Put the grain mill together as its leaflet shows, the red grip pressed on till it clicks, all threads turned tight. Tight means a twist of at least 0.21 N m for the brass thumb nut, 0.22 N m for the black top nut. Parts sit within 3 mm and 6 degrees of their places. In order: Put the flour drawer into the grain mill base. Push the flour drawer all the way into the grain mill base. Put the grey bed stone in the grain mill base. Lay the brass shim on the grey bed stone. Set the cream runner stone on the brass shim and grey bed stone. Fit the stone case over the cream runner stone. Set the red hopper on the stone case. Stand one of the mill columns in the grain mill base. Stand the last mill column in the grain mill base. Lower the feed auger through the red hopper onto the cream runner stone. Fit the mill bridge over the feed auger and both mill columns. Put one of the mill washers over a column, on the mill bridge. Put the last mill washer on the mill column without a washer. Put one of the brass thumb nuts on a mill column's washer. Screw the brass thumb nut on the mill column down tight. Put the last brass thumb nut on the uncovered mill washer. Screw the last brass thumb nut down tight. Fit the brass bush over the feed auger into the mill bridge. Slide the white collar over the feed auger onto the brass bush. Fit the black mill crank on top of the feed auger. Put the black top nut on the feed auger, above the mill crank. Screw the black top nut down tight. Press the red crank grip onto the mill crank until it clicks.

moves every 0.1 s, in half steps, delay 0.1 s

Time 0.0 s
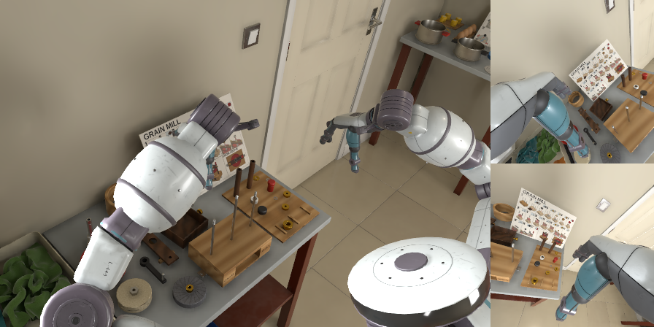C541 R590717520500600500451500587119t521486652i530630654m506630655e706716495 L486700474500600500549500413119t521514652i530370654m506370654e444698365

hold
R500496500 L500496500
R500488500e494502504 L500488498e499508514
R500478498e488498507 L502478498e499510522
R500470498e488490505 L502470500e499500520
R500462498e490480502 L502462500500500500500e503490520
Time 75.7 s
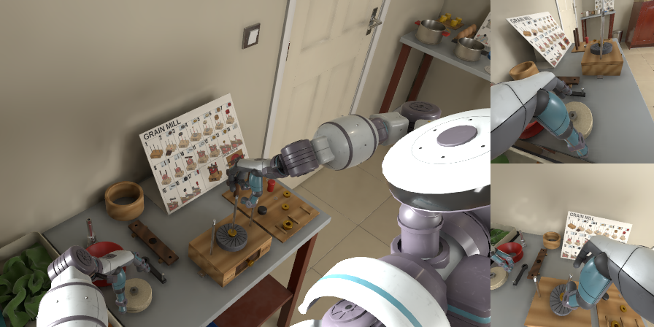C541 R518745497471594480443500582022t524528634i525587636m509554592e650699541 L448798448533594492475500403119t521514652i530371654m505370655e457727325

R520482551500464498500
R523504555500462500500
R523512557500460500500
R523512557500460500500
R523512557500462500500
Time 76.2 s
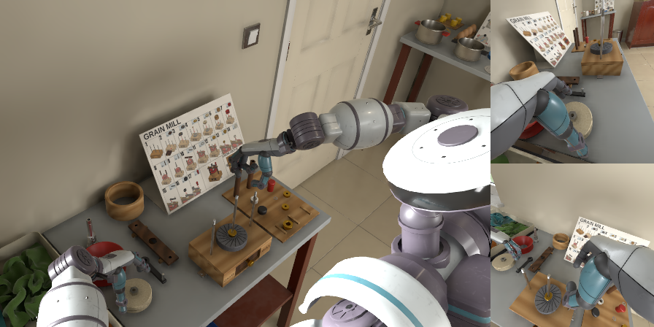C541 R524742509481594473419501559022t524528634i525587636m509554593e666691539 L448798448533594492475500403119t521514652i530371654m505370655e457727325

R523514557500462500500
R523514557500462500500
R523512555500462500500
R523512555500462500500e510496498
R521512553500462500500e500500500
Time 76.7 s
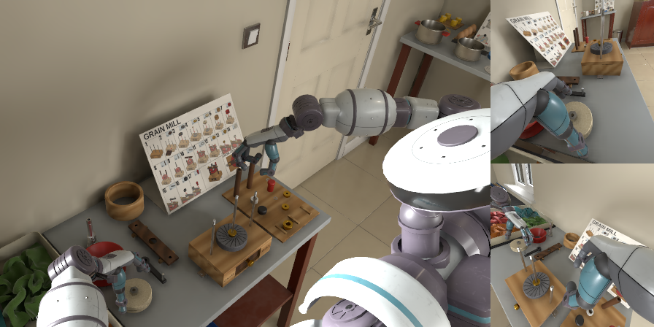C541 R530745524491595469404501528022t524528634i525587636m509554593e674689537 L448798448533594492476500403119t521514652i530371654m505370655e457727325

R521512553500462500500e490504502
R520514551502460500500e484508505
R523514553502460500500
R522512551502462500500
R520510551502462500500
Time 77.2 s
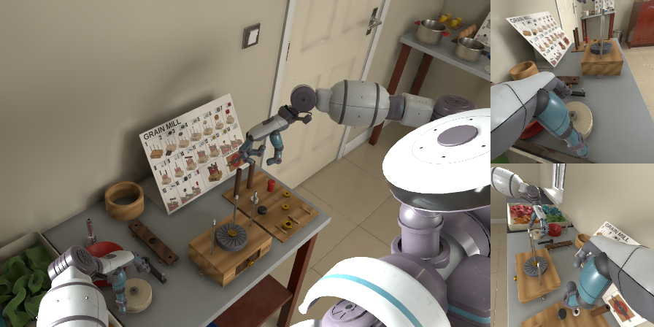C541 R536749538502595469400500493022t524528634i525587636m509554593e672690538 L448798448533594492475500403119t521514652i530371654m505370655e457727325

R520512547500464498500
R514508535500474498500
R509506522500484500500
R504502510502492500500
hold
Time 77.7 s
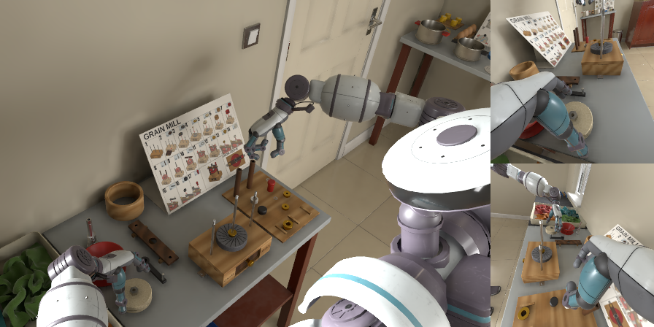C541 R540751547509595470405499470022t524528634i525587636m509554593e665694539 L447798448533594492475500403119t521514652i530371654m505370655e457727325

hold
hold
L500518502500498500500
L500532502
L500538500
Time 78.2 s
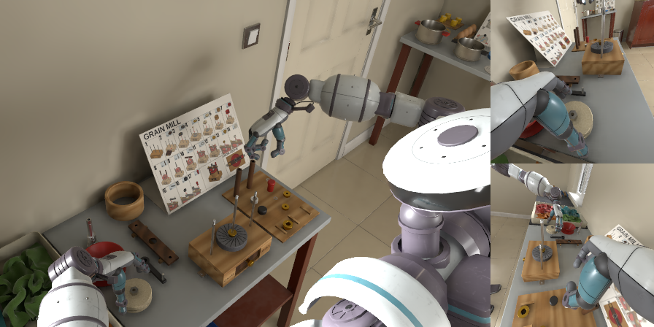C541 R540751547509595471405500469022t524528634i525587636m509554593e665694539 L448800448533594492476500403119t521514652i530371654m505370655e458727325

L500528500
L500516500
hold
hold
Lt500497501i500505501m500502500
Lt500493501i500509501m500505500
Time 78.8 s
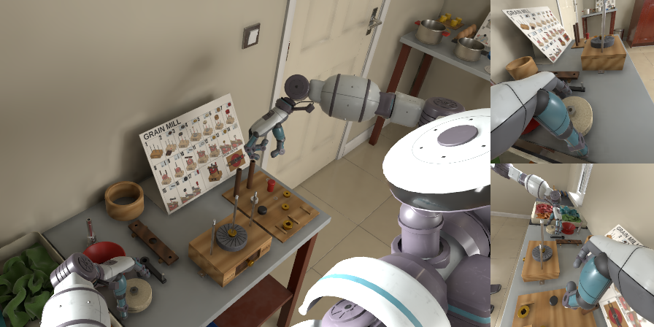C541 R540751547509595471405500469022t524528634i525587636m509554593e665694539 L448805448533594492476500403119t521514652i530371654m505370655e459730327

Lt500490501i500511501m500509500
Lt500490500i500510500m500510500
Lt500490500i500510500m500510500
Lt500490500i500504500m500510500
Lt500498500i500501500m500499500
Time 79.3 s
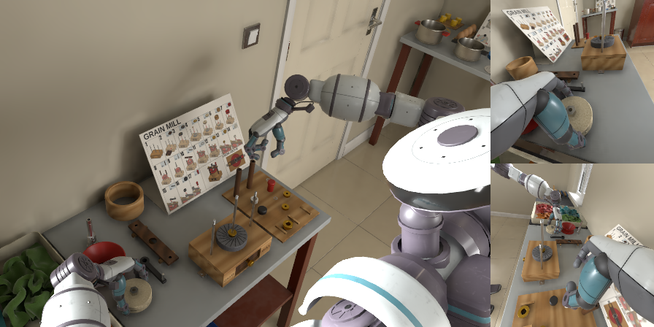C541 R540751547509595471405500469022t524528634i525587636m509554593e665694539 L448805448533594492476500403095t521500653i530386655m505383655e459730326

Lt501484501i500510501m500502500
Lt501468500i500521501m501508500
Lt502456496i499529499m501513499
L500500500
R500500500 Lt503456495i499531498m500513499
L500498500
L500488500
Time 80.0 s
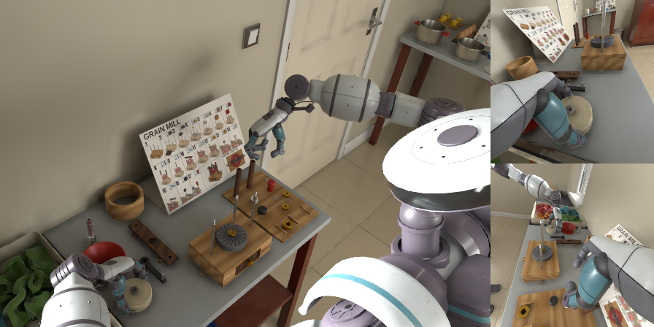C541 R540751547509595471405500469022t524528634i525587636m509554593e665694539 L448805448533594492476500403090t521496654i530386655m505385655e459730326

L502472502
L506452506500496500500
L517440511500492500500
L533426520500484500500
L547420528500476500500e489468477
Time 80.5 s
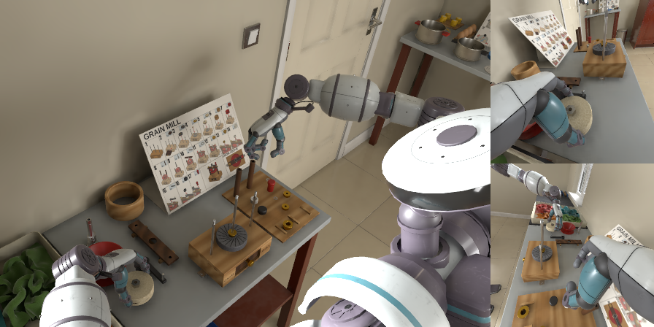C541 R539751547509595471405500469022t524528634i525587636m509554593e665693539 L450795450533594493480499402090t521496654i530386655m505386655e458727324

L554416533502472500500e489466479
L558416535502472498500e491470486
L560414537500470498500e492472492
L560414537500470498500e490474500
L560416537502470500500e490480506
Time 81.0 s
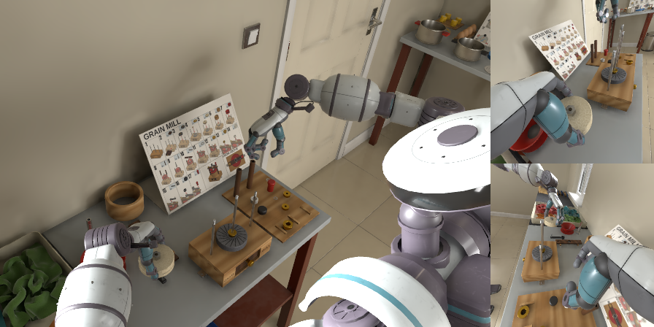C541 R539751547509595471405500469022t524528634i525587636m509554593e665693539 L465774459534594502506499400090t521496654i530386655m505385655e455719320

L560414537502470500500e491484514
L562416535500470498500e489488525
L560414537500470498500
L562416537500470500500
L564418539502470500500
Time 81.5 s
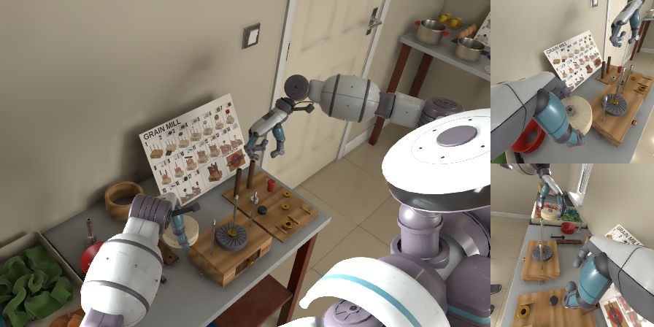C541 R540751547509595471405500469022t524528634i525587636m509554593e665694540 L480753470532594511533500406090t521496654i530386655m505385655e453716325

L570430543500466500500
L574442544500464500500t505457495
L576448546500464500500e501510608
L576454546500464500500e506508618
L576462548500464500500e514510629
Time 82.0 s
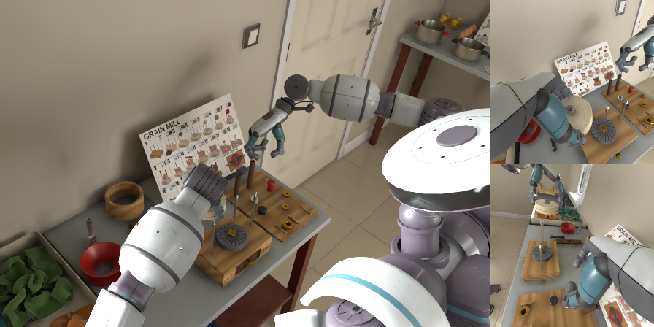C541 R539751547509595471405500469022t524528634i525587636m509554593e665694540 L498737482527594521561500421090t522496654i530386655m505386655e451718346

L576476546498464500500e522514633
L570490543498466500500e530516623
L562506537498472500500e533518603
L541526524500482500500e527522563
L523538511500490500500e517522527
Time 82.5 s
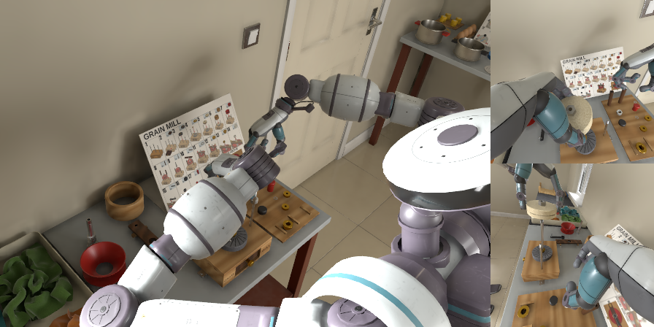C541 R540751548509595471405500469022t524528634i525587636m509554593e665693539 L515734494520594528582500442090t522496654i530386655m505386655e457722377

L506530502
L502514500
L500504498
hold
L500498500
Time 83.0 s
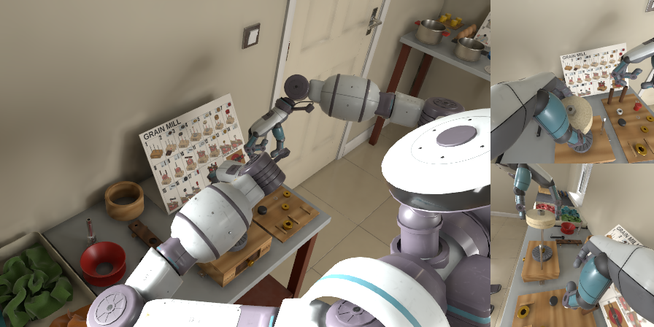C541 R539751547509595471405500469022t524528634i525587636m509554593e665694539 L517740495519594529583500445090t522496654i530386655m505386655e459726380

Lt502457495
hold
L500500498498500502500
L502504498498500504500
L502504500
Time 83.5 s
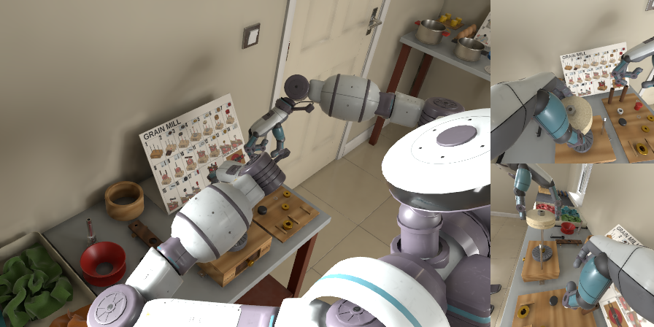C541 R539751547509595471405500469022t524528634i525587636m509554593e665694540 L517740495519594528583500444090t521496654i530386655m505386655e459726380

L500504500
L500504498
L500504498
L500504498
L500506500
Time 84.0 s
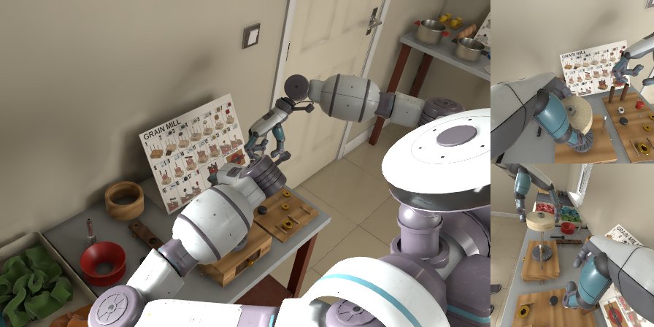C541 R539751547509595471405500469022t524528634i525587636m509554593e665694540 L517743495518594528583501444090t521496654i530386655m505386655e460727380

hold
hold
hold
L500524498
L500552498e505522480
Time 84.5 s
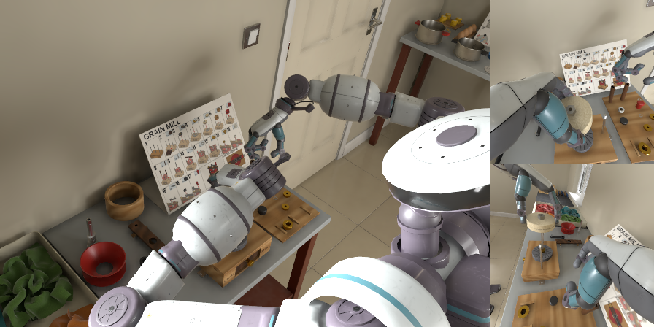C541 R540751547509595471405500469022t524528634i525587636m509554593e665694540 L517744495518594528583501444090t521496654i530387655m505386655e460727380

L500574498t502456495i499530498e509530474
L500578500e511534475
L500572500e511532475
L502572498e511530477
L500570498e511528477
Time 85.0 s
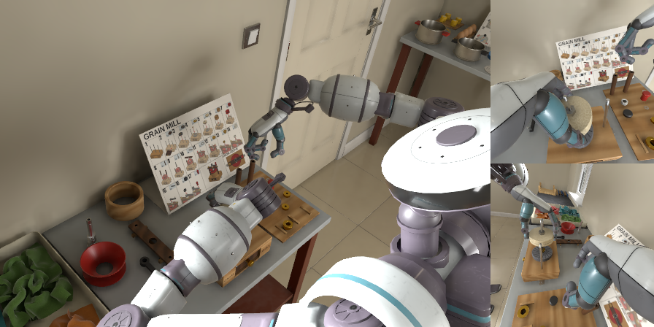C541 R539751548509595471405500469022t524528634i525587636m509554593e665694540 L517763495518594528583501444090t520496653i530387655m505386655e462735374

L500570498e513530477
L500562498e511526481
L500550498e509518486
L500534500t504456495e506512490
L500518500e504506494
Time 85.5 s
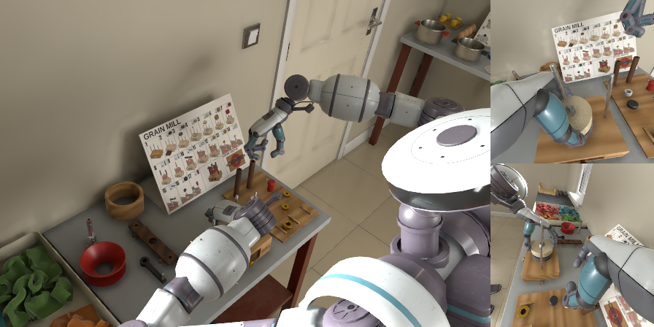C541 R539751547509595471405500469022t524528634i525587636m509554593e665694539 L517780495518594528583501444090t520496653i530387655m505386655e466742370

L500506498e502504498
L500498498e500500498
hold
hold
hold
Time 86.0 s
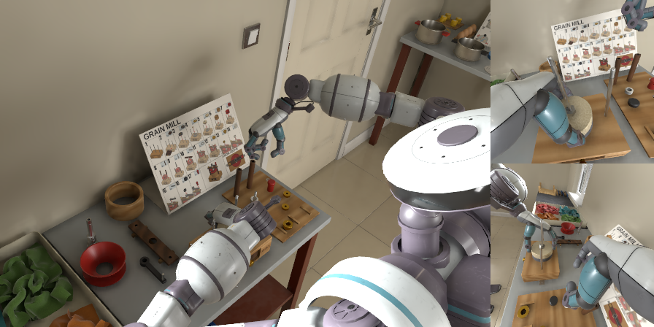C541 R539751547509595471405500469022t524528634i525587636m509554593e665693539 L517782495518594528583501444090t521496653i530387655m505386655e466743369

L500500500t503467498i499523500m501510500
Lt501489501i500508501m500503500
Lt500501500i500499500m500499500
hold
Li500499500m500499500
Lt500500501m500499500
Lt500502500i500498500m500497500
Lt500507500i500494500m500493500
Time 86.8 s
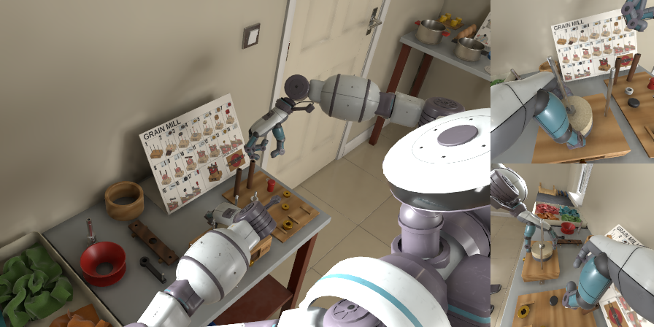C541 R540751547509595471405500469022t524528634i525587636m509554593e665694539 L517782495518594528583501444096t521500654i530384655m505383655e466743369

Lt500510499i500491500m501491500
Lt501507500i500494500m501494500
Lm501498500
hold
L500494500
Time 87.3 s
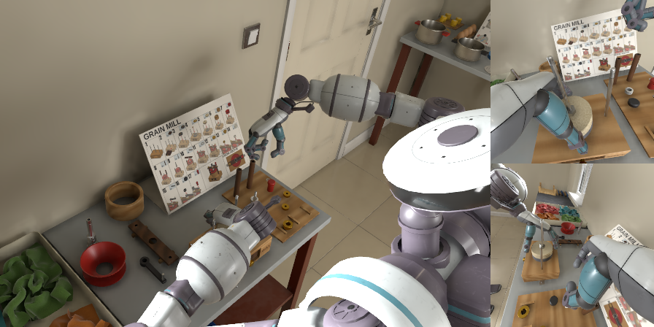C541 R540751547509595471405500469022t524528634i525587636m509554593e665694539 L517782495518594528583501444114t521509653i530375655m506375655e466743369

L500470500
L498440502e487476515
L490414504e479460523
L480400507498500502500e475450527
L473394511498502504500e475444527
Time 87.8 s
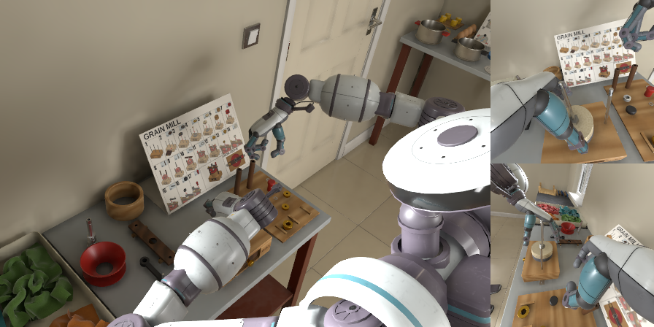C541 R540751547509595471405500469022t524528634i525587636m509554593e665694539 L515768495518594528583501444114t522509653i530375655m506375655e464739371

L469392514498502504500e475440527
L467394514498502504500e477440527
L463398516498502506500e477440525
L449420522496504508500e481444517
L437448527496504508500e482454507
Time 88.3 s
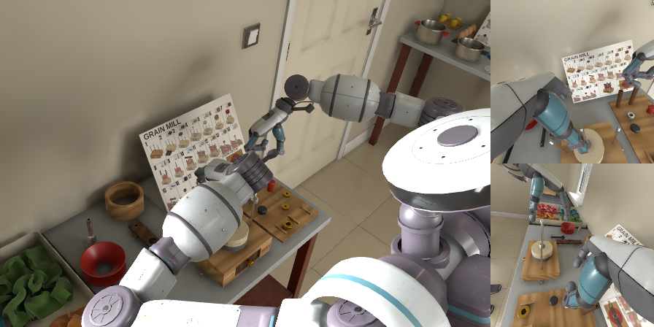C541 R540751547509595471405500469022t524528634i525587636m509554593e665694539 L506741499514595527582504443114t522509653i530375655m506375655e457723378

L455476520498502506500
L482494507
hold
hold
hold
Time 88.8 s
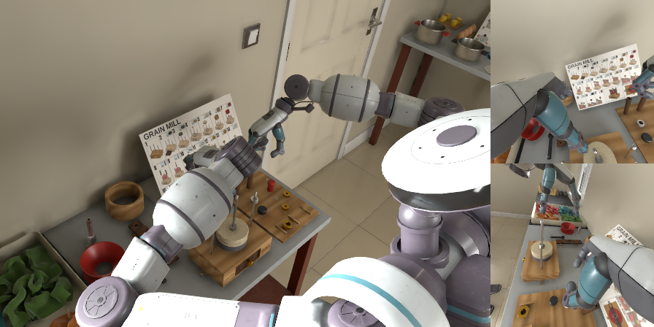C541 R539751547509595471405500469022t524528634i525587636m509554593e665694540 L499736502511596525581506442114t522509653i530375655m506375655e455717379

L500502500
hold
L498504500
L500502500
hold
